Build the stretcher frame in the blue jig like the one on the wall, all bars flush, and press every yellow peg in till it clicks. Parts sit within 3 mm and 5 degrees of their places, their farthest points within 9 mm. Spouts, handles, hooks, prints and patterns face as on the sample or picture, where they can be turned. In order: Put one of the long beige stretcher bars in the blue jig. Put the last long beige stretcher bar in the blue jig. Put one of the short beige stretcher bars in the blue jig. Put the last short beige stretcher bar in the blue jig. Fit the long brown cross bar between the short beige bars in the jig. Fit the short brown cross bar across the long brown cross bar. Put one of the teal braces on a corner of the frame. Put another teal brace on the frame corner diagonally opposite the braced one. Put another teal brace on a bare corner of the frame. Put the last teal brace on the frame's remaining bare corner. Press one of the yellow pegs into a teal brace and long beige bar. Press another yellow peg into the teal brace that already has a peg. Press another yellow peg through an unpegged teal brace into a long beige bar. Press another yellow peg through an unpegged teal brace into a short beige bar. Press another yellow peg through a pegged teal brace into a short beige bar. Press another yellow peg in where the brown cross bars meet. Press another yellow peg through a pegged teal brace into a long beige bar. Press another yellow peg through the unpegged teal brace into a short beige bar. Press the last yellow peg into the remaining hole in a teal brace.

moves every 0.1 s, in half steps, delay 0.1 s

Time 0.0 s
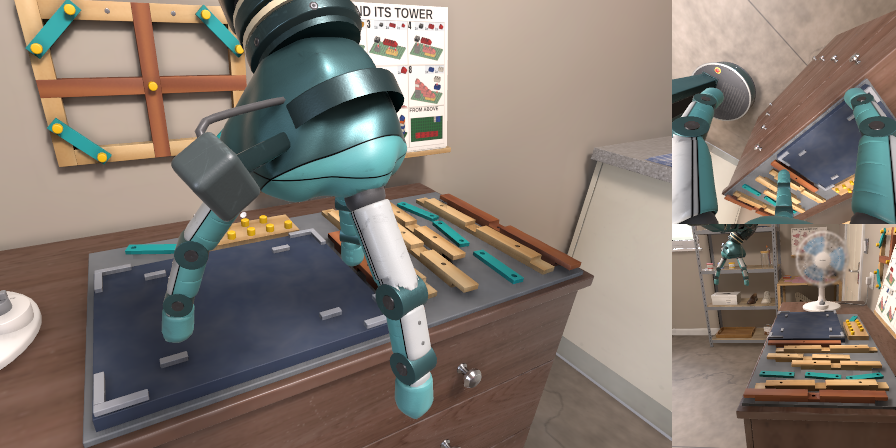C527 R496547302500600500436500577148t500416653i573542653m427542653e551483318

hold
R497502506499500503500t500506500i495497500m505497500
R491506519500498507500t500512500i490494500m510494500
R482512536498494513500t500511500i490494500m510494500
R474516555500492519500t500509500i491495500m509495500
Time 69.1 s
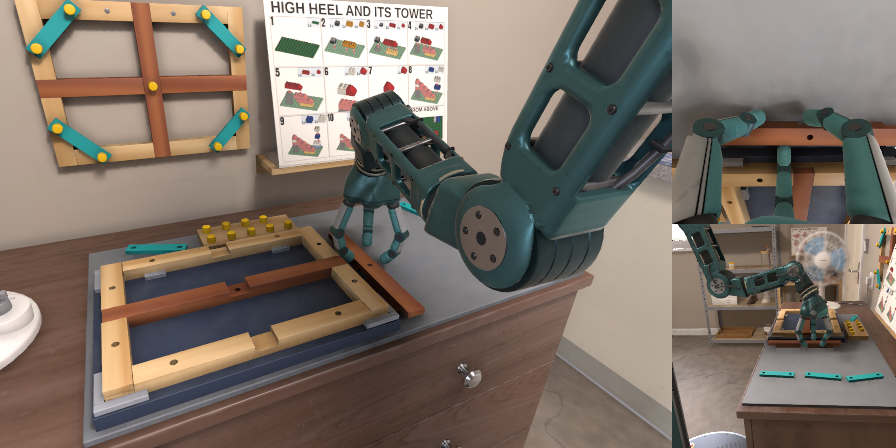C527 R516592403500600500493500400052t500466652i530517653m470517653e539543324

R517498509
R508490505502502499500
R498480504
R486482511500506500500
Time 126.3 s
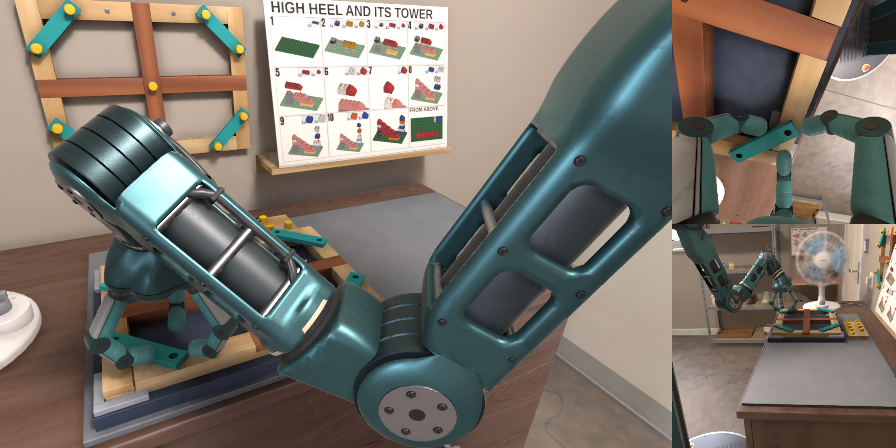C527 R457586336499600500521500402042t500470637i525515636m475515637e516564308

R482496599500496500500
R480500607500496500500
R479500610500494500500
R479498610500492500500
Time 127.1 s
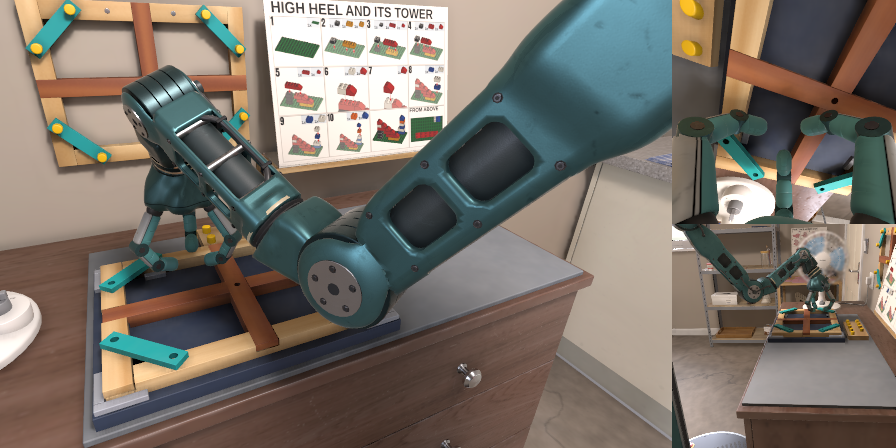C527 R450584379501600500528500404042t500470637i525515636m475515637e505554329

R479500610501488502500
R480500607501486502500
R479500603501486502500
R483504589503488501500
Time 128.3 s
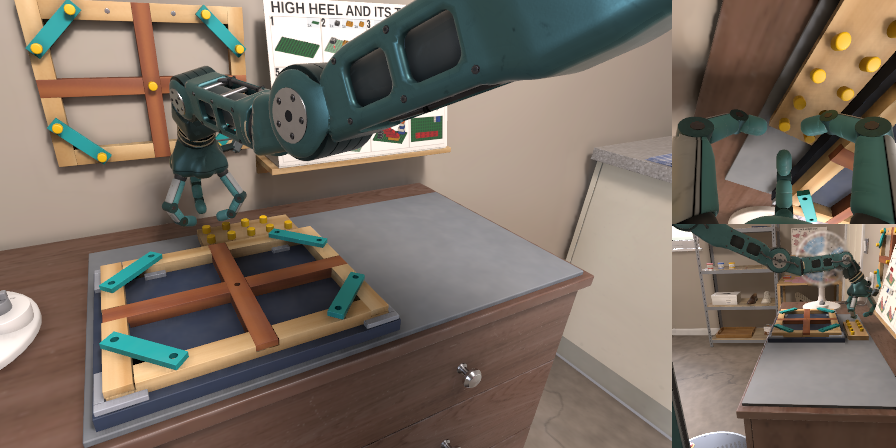C527 R443588419500600500544500410042t500470637i525515636m475515637e497526356

Rt500507500i496497500m505497500
hold
Rt500504500i496497500m505497500
Ri496497500
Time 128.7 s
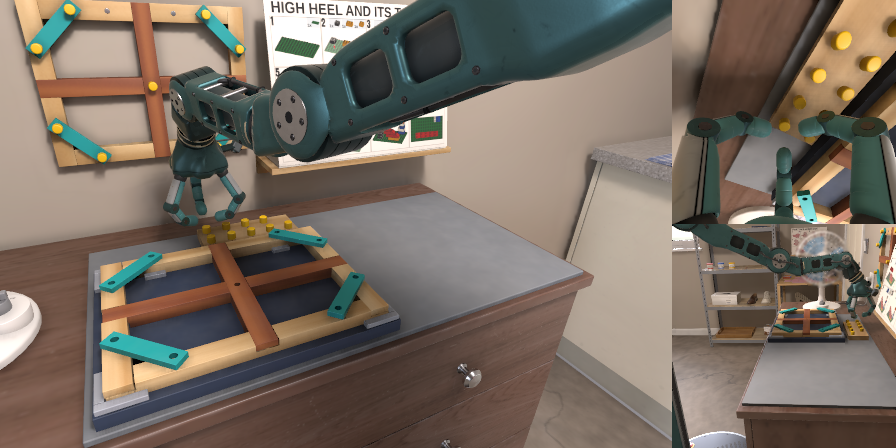C527 R443588419500600500544500410033t500476637i522513636m479512637e497526355

Rt500498500i499500500m501499500
Rt500503497i493496496m507496496
Rt500501500i498499500m501499500
Rt500503498i495497497m505497497
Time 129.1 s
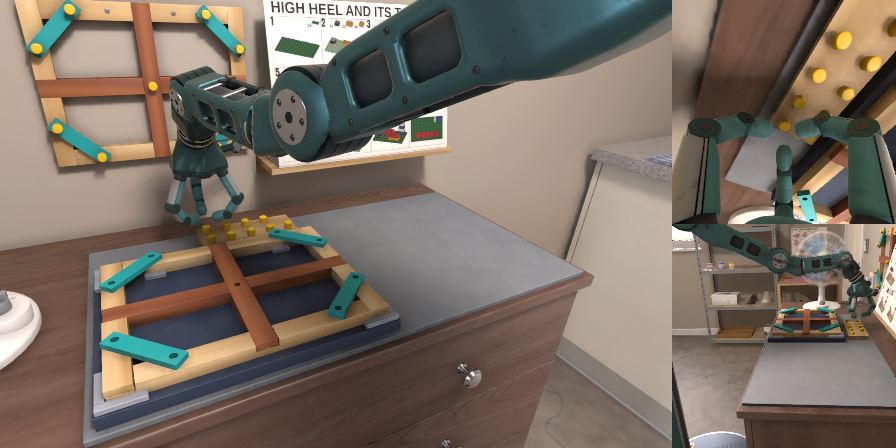C527 R443588419500600500544500410027t500477636i519511636m482510636e497526355

Rt500507496i491495494m509495494
Rt500500501i501501501m498501501
hold
R500502500
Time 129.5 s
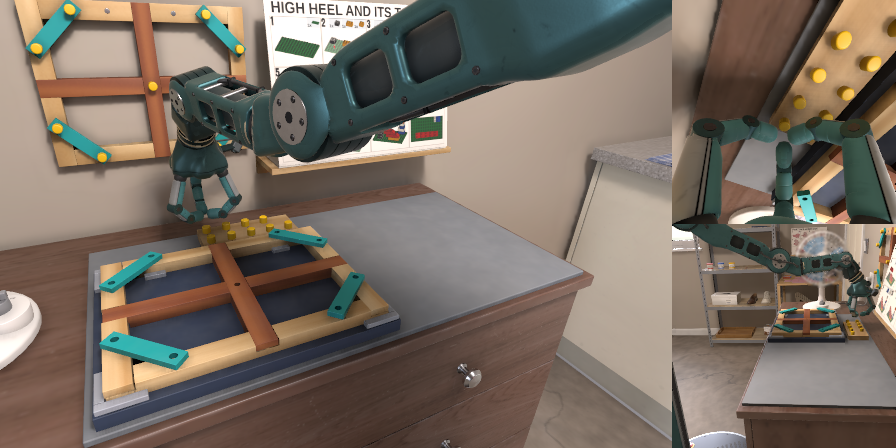C527 R443588419500600500544500410012t500483633i512507632m489506632e497526355

R500512500i503502502
R499522498503498501500
R501526497
R502524499
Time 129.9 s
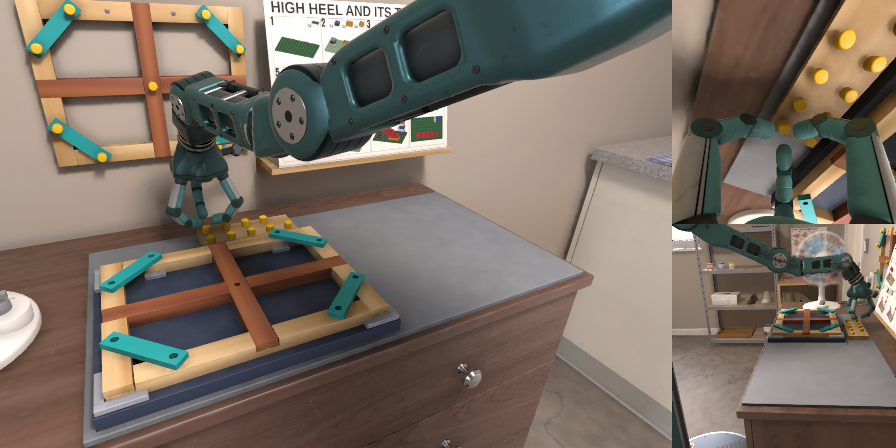C527 R443591419500600500545500411024t500479637i517510636m483510636e497526355

R500514500
hold
hold
R500500500
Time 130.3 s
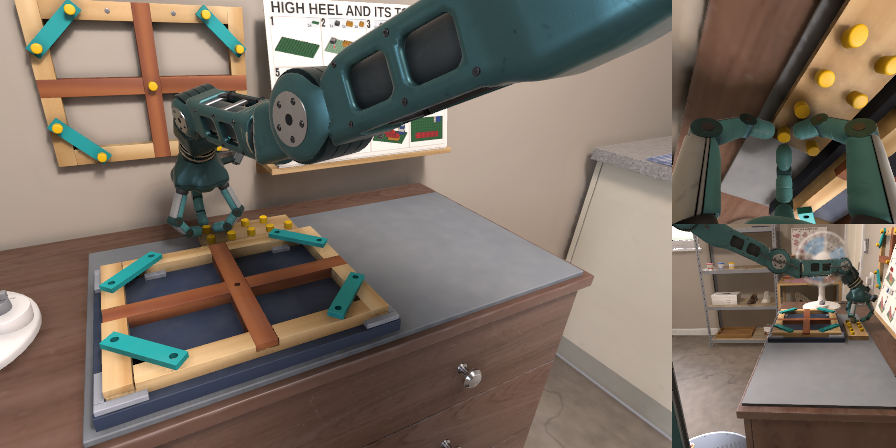C527 R443594418500600501545501411024t500479637i518510636m483510636e497527355

Rt500504500i498499500m502499500
Rt500506500i496498500m504498500
hold
Rt500505500i496498500m504498500
Rt500504500i496498500m504498500
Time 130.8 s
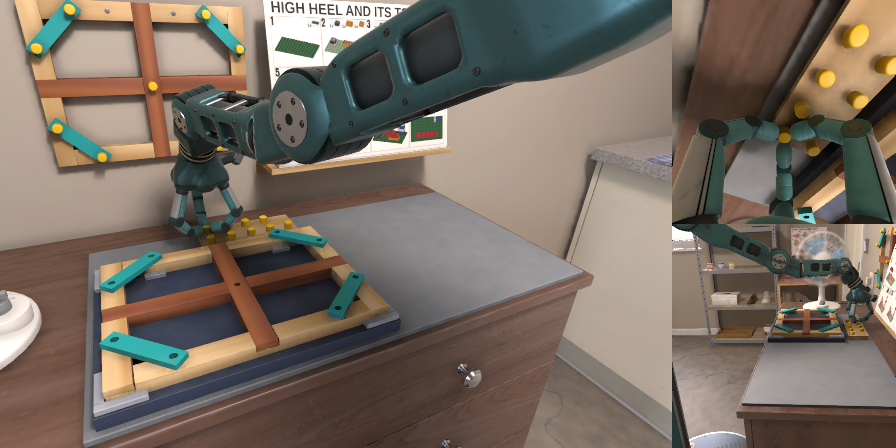C527 R443594418500600501545501411015t500485637i514508636m486508636e497527355

Rt500504500i496498500m504498500
Rt500500499i499499499m501500499
Rt500508493i489494491m511494491
Rt500515487i480488481m520489481
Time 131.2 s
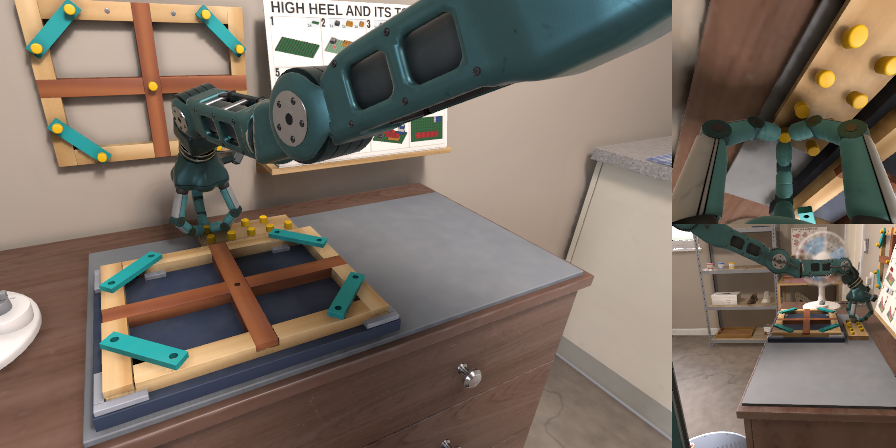C527 R443594418500600501545501411012t500486637i513507637m488507637e497527355

Rt500520483i475485474m525486474
Rt500519484
hold
hold
R500492500
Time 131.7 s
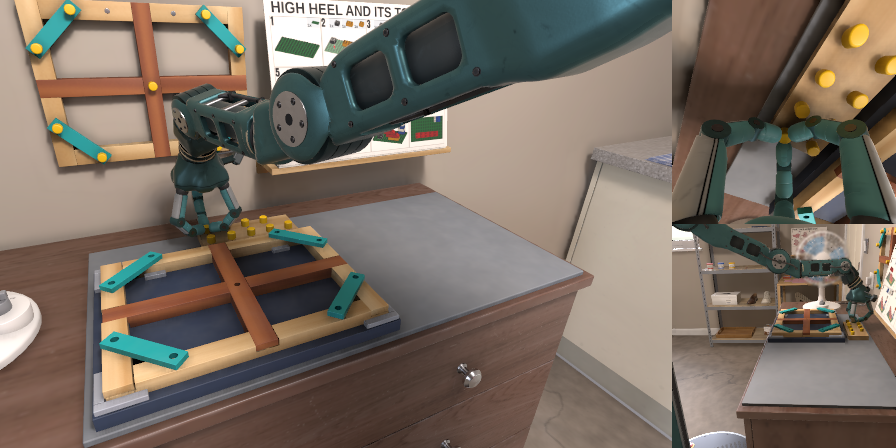C527 R443594418500600501545501411010t500488636i512507636m489507635e497527355

R500484500
R500478500
R500474500
R499466498
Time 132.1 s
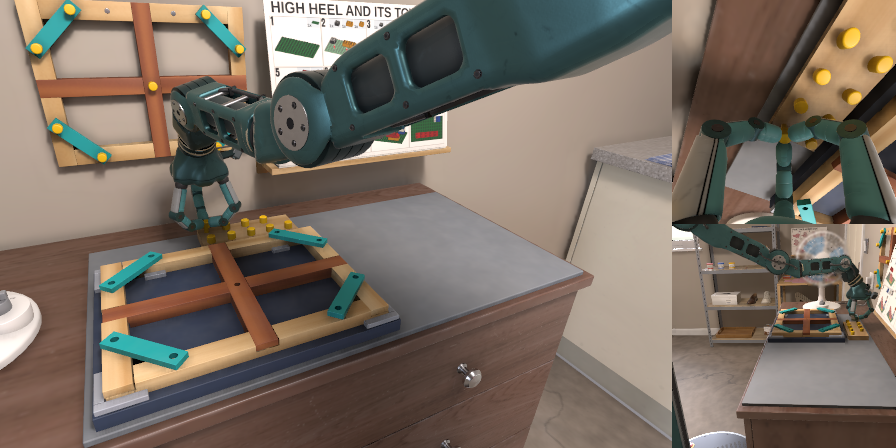C527 R443591418499600501545501411010t500488636i512507636m489507635e497527355

R498458492
R491452473
R484454449499500498500
R475468426
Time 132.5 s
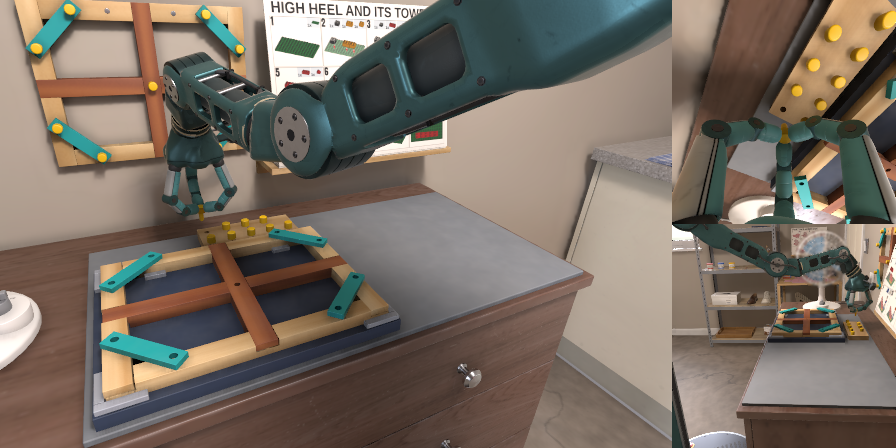C527 R442582415499600501545501411010t500488636i512507636m489507635e497530353

R470486411
R467498405
R469502412
R474506425
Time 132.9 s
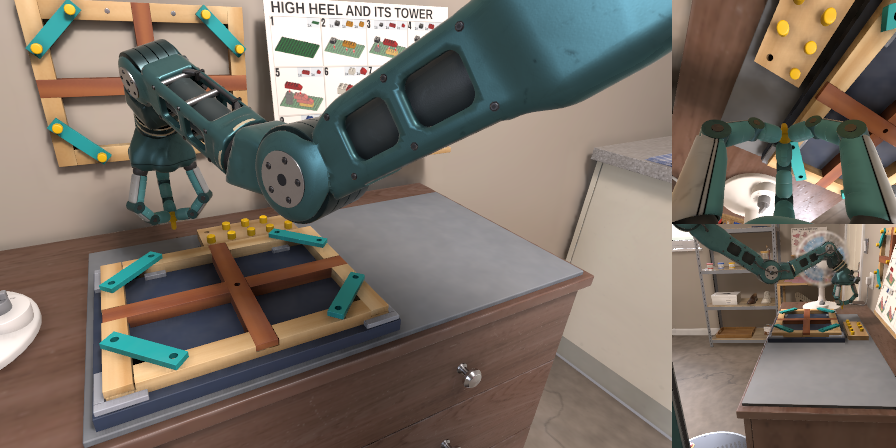C527 R435579397500600501545501411010t500488636i512507636m489507635e495537343

R481512440
R488518463
R493518481498500501500
R498512492
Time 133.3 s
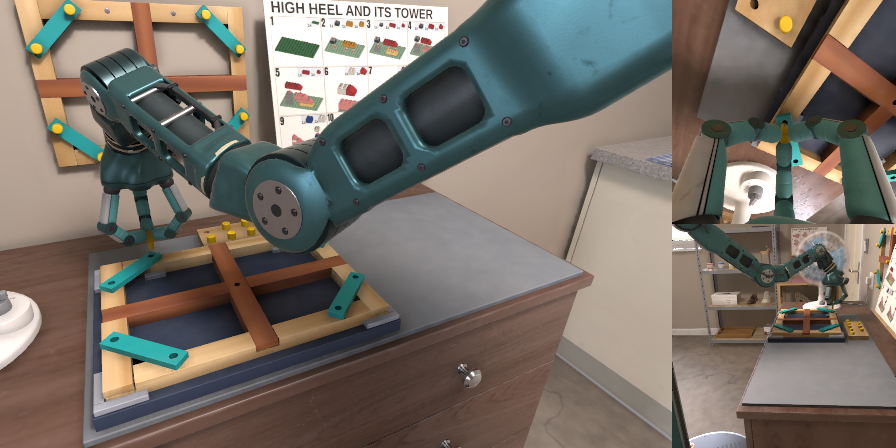C527 R432582386500600501545501411010t500488636i512507636m489507635e494541336

hold
hold
hold
R498504501
R498508501499500498500
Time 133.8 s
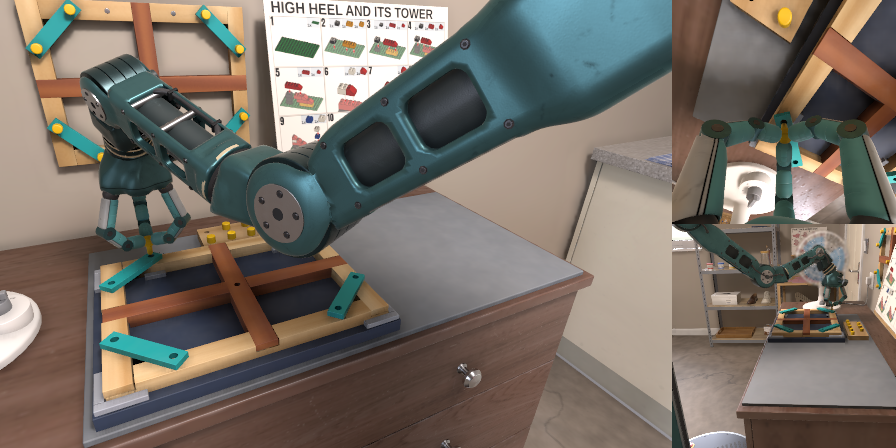C527 R431583385500600500545500411010t500488636i512507636m489507635e494542335

R501510502
R500512500
R500512500
R502512499
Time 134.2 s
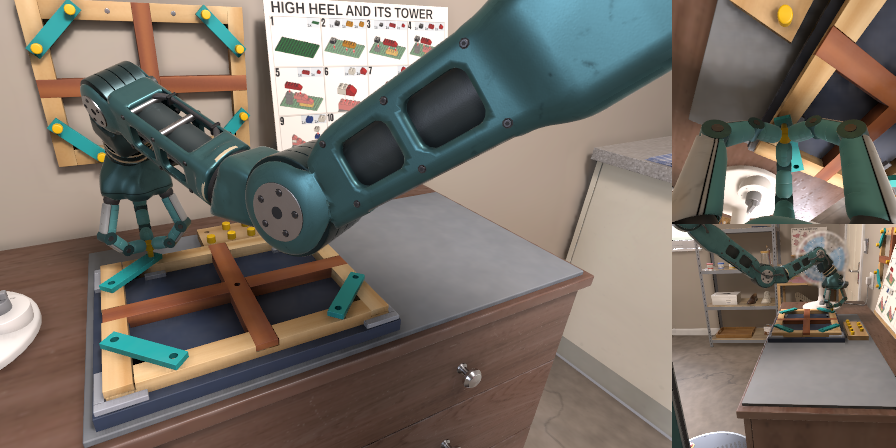C527 R431585385500600500545500411010t500488636i512507636m489507635e494541335

R502514499
R500518500
R502524499
R502528499
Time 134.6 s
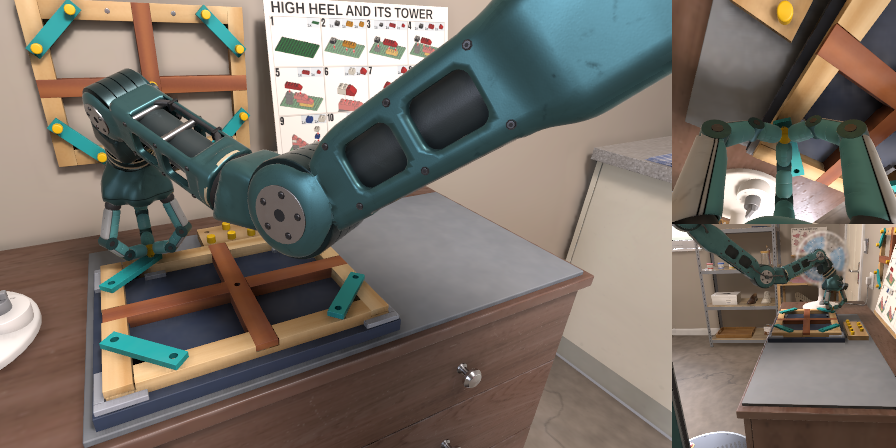C527 R431587385500600500545500411010t500488635i512507636m489507635e494542335

R503534498
R503534498498500497500
R503534498
hold
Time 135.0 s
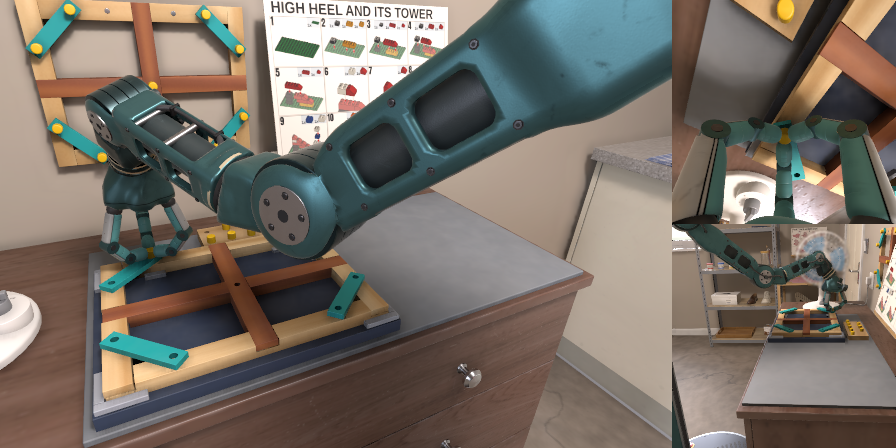C527 R431588385499600501545501411010t500488635i512507635m488507635e494542335

R503522498
R502512499
R502506499499500498500
R502500499
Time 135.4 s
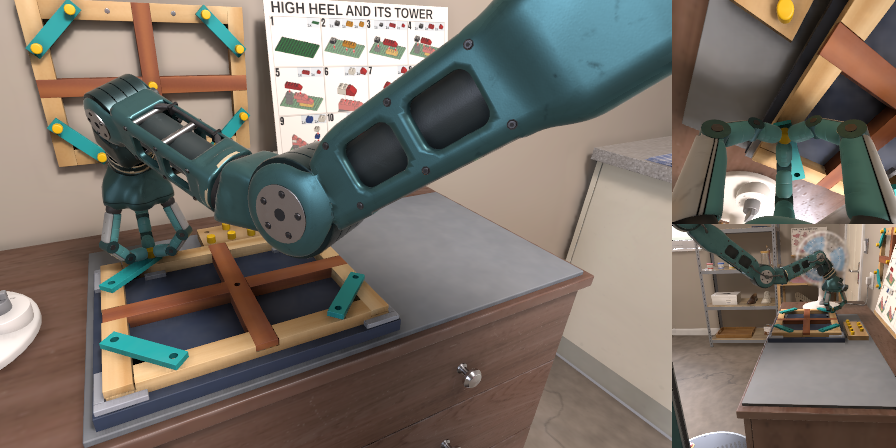C527 R431588385501600500545499411010t500488635i512507635m488507635e494542335

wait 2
R500500500t500515488i480488482m520489482
R500498500t500505496i492495495m508496495
Rt500499500i500500501m500500501
R500498500t500498500i501501500m499501500
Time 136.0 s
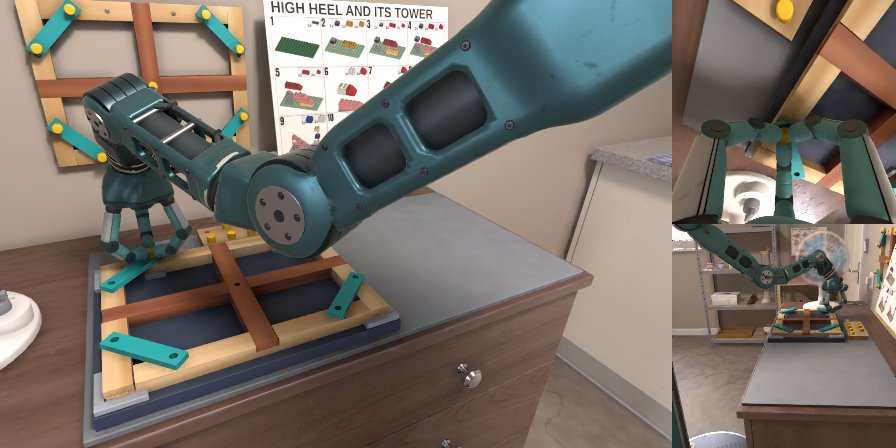C527 R432588385501600500545499411010t500488636i512507636m489507636e494542335

R501490502t500498500i502501500m498501500
R505480504t500498499i502501499m498501499
R514472520501502502500t500495500i504502500m496503500
R523472535500506500500
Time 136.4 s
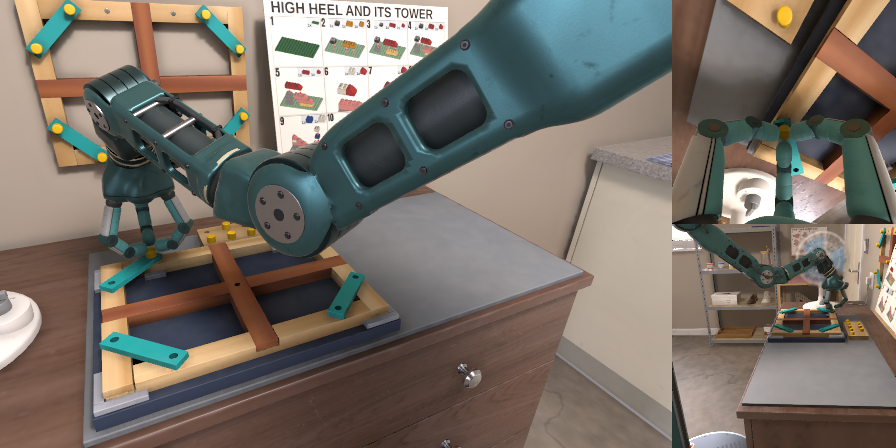C527 R432585386500600500545500411015t500485635i514508636m486508636e494542335

R535480556500506500500t500496501
R543490570500506500500
R549500575500508500500
R547506572500508500500
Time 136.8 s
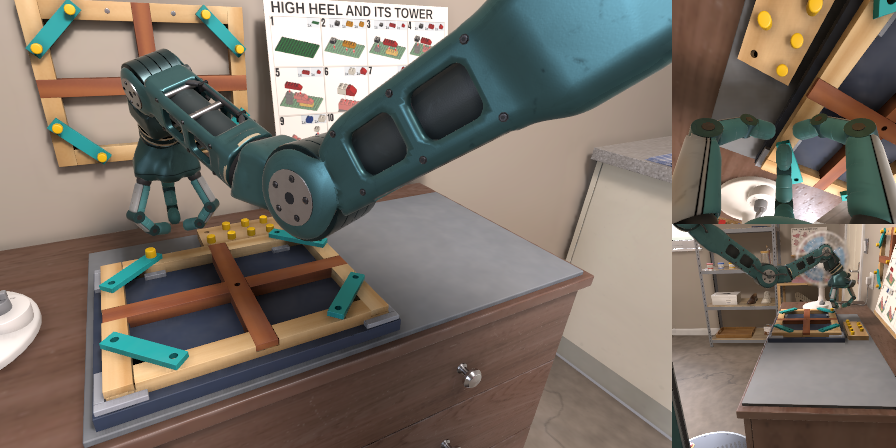C527 R440582398500600500541500409023t500480636i517510636m483510636e497540341

R537518559500506500500m499500500
R526528540500504500500
R515530521
R505526509
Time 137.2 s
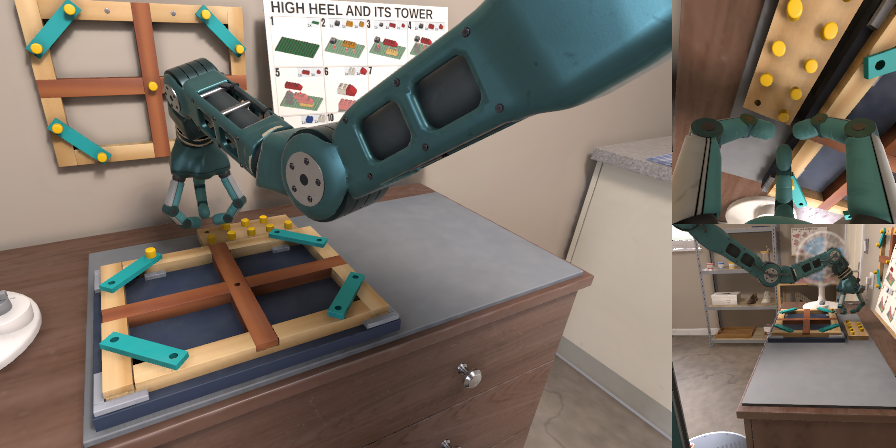C527 R447586409500600499537499407024t500480636i517510636m483510636e500539347

R501514502
hold
R500500500
hold
R500502500
R500512500
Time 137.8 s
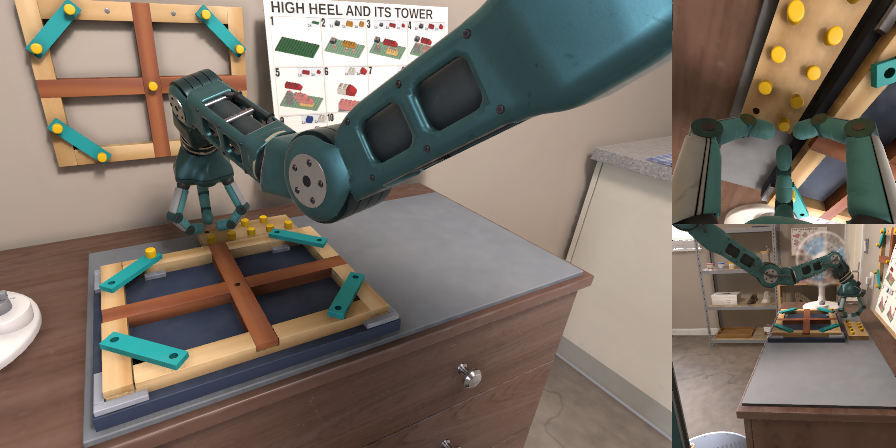C527 R448588410500600500537500407024t500480636i517510636m482510636e501539348

R499522498501500502500
R499528498
R500526500
R500516500
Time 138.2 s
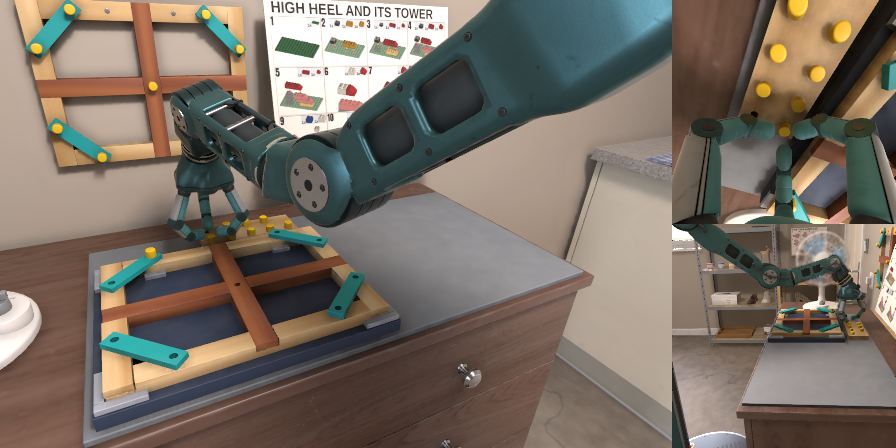C527 R447592409499600500537500407024t500480636i517510636m482510636e502540347

hold
hold
hold
Rt500505500i496498500m504498500
hold
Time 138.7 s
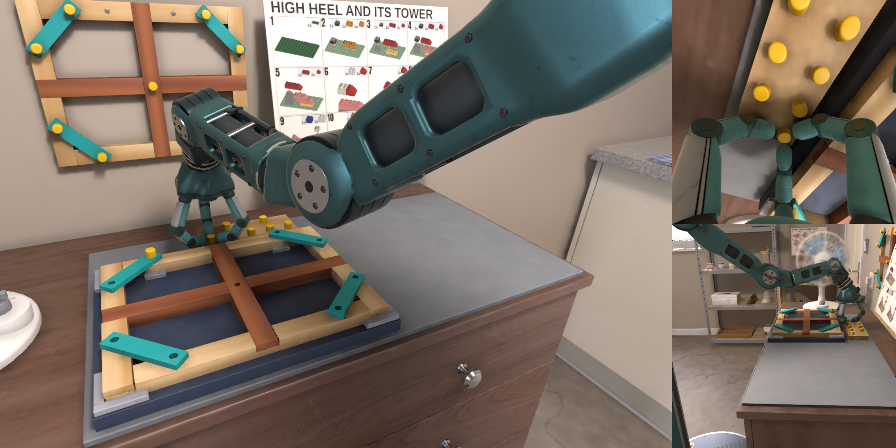C527 R447594409499600500537500407024t500480636i517510636m482510636e502540347

Rt500505500i496498500m504498500
Rt500504500i496498500m504498500
Rt500504500i496498500m504498500
Rt500501500i498499500m504498500
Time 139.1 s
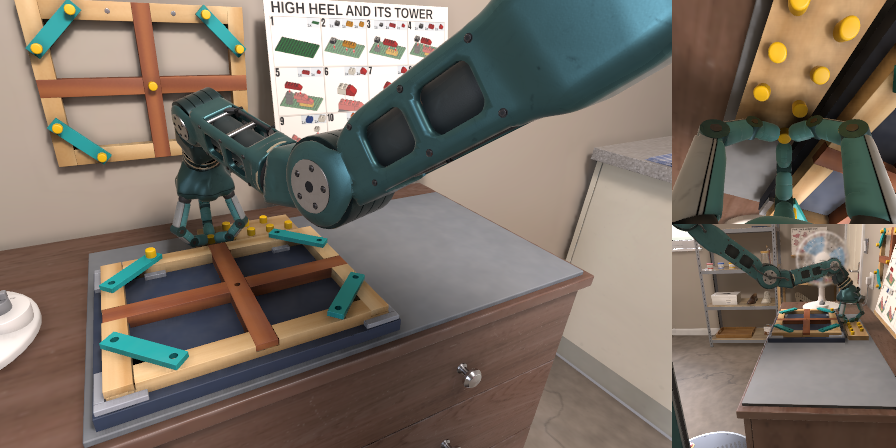C527 R447594409499600500537500407013t500486637i513507637m487508636e502540347

Rt500503497i495497496m505497496
Rt500511491i484491486m515491487
Rt500517485i477487477m522487477
Rt500513490i481489484m518490484
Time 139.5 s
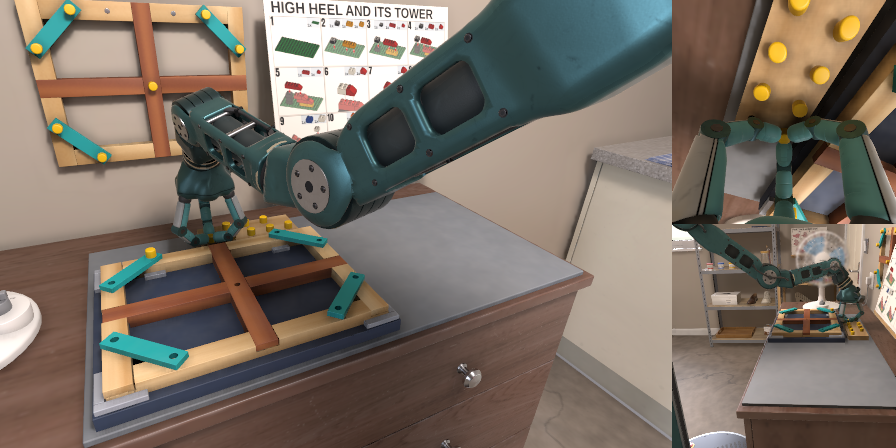C527 R447594409499600500537500407010t500487635i512507636m489507636e502540347

hold
hold
R500490500
R500482500t500513490i481489483m518489483
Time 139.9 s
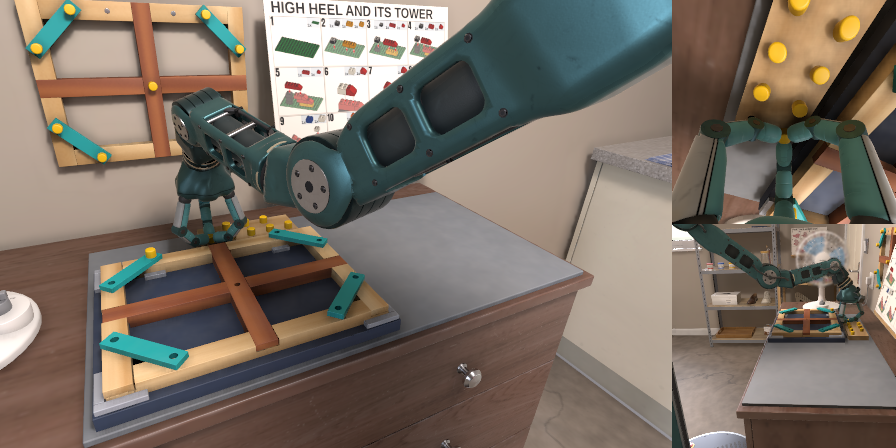C527 R448594409499600500537500407010t500487635i512507636m489507636e502540347

R500476500
R500474500t500514489i480488481m519489482
R499462498m520489482
R496452493t500515489m520488481
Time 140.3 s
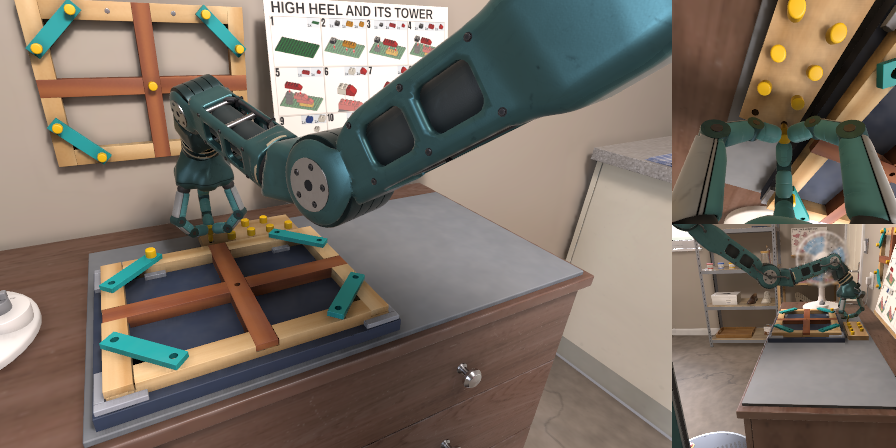C527 R448589409499600500537501407010t500487635i512507636m489507636e501540347

R484450470t500515488i479488480m521488480
R473458446499502498500i478487479
R462476425t500516487i477487478m522487478
R454490411t500517486i476486476m523487477
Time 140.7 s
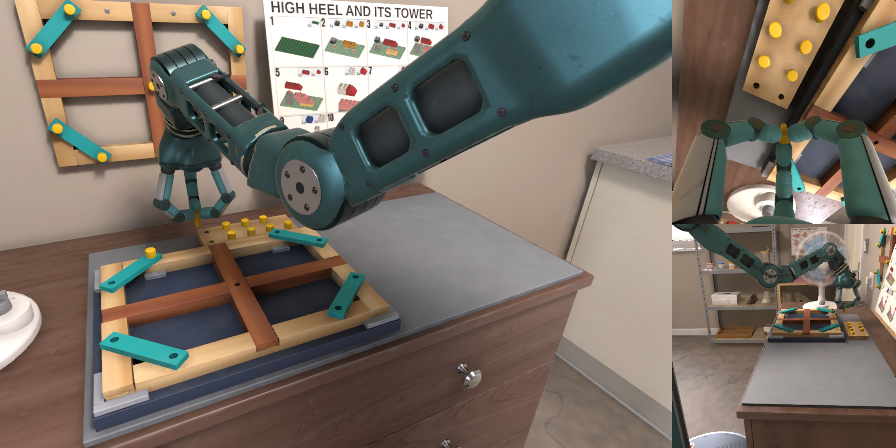C527 R444579402500600500536500407010t500487635i512507636m489507636e499540345

R450500404
R450500407
R453502409
R456500414t500518485i476486474m524486475
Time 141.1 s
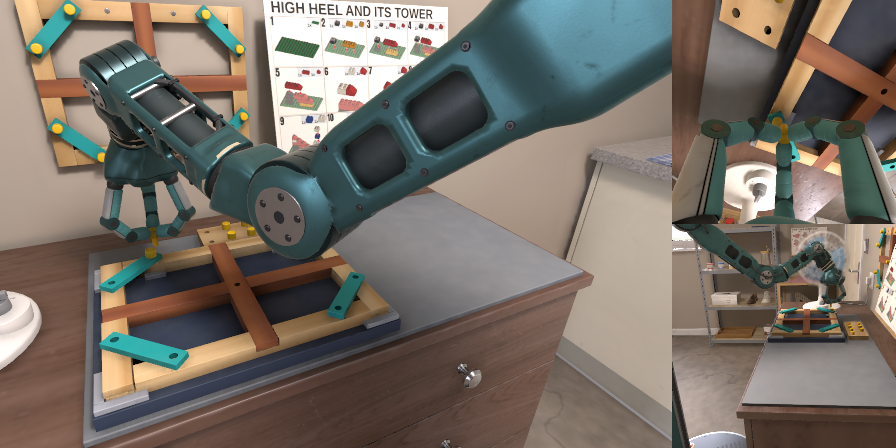C527 R433579383500600500536500407010t500488635i512507636m489507636e494542335

R463504426
R470508441
R481516465
R489520481
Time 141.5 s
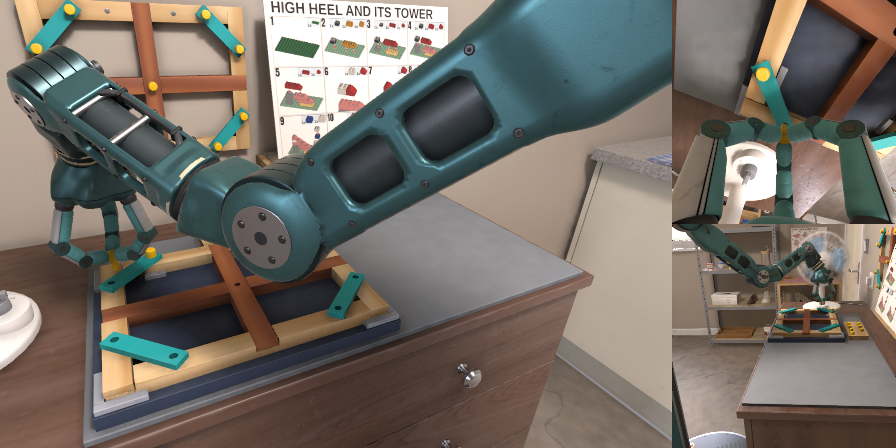C527 R426580368500600500536500407010t500488635i512507636m489507636e490542327

R497514495
hold
hold
hold
R500504500
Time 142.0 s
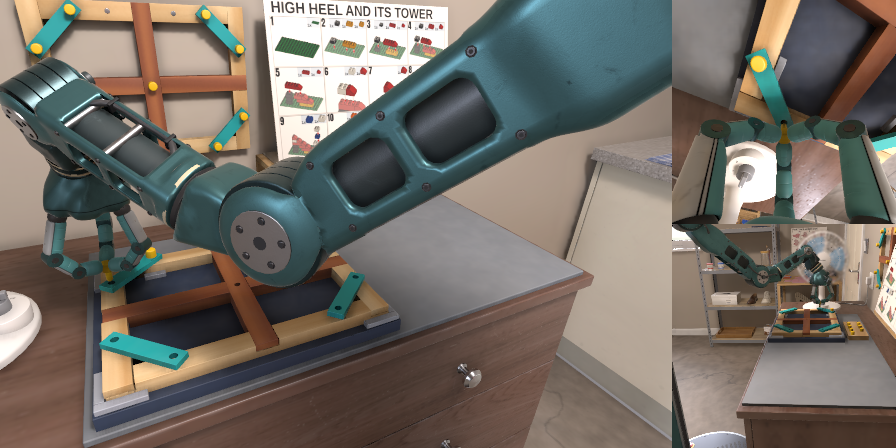C527 R425583367500600500536500407010t500488635i512507636m489507636e490543326

R500510500
R500512500
R500512500
R502512499
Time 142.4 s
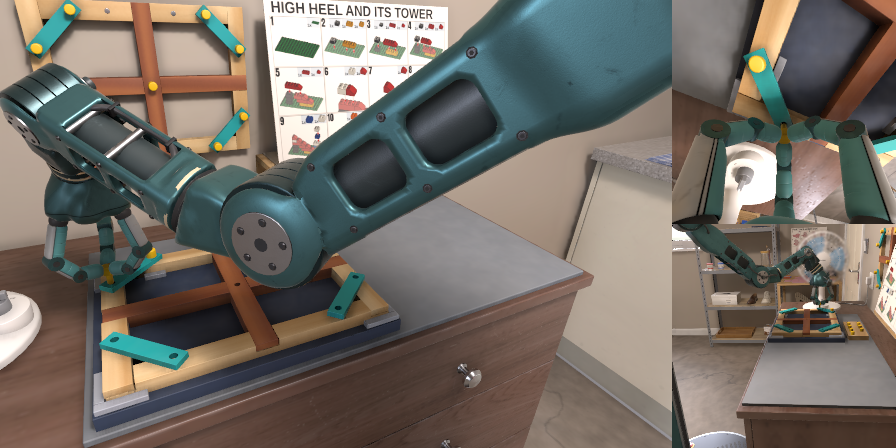C527 R425584367500600500536500407010t500488635i512507636m489507636e490543326

R501512497
R501514497
R500518500
R502524499
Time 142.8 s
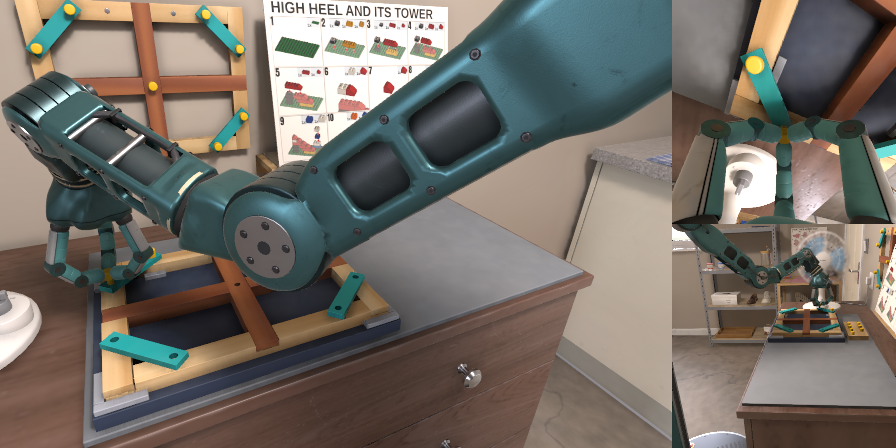C527 R425586367500600500536500407010t500488635i512507636m489507635e491544325

R503528498
R503534498
R503534498
R503534498498498497500
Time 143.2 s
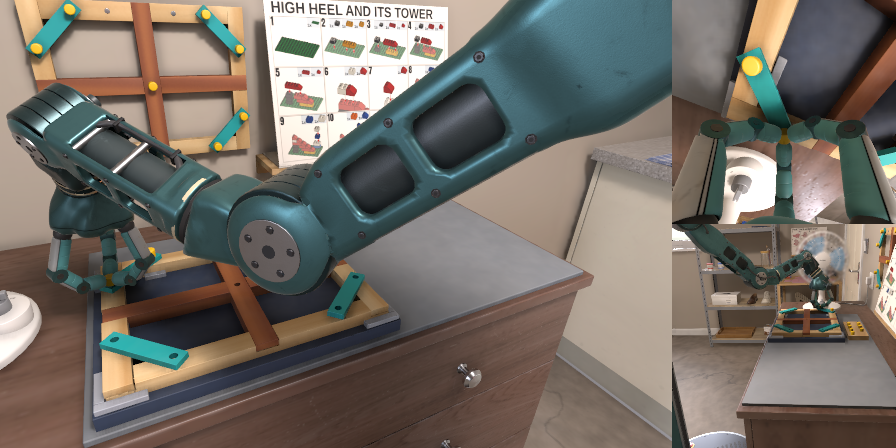C527 R425588367499600501536501407010t500487635i512507635m488507635e491544325

R502532496
R502522496
R501512497498500497500
R501506497
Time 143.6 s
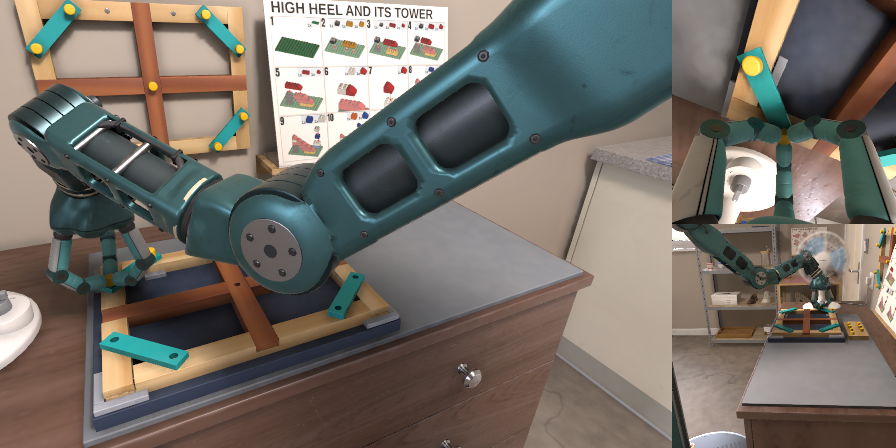C527 R425588367499600501537501407010t500487635i512507635m488507635e491544325

R501500497
R502500499500500500500
hold
hold
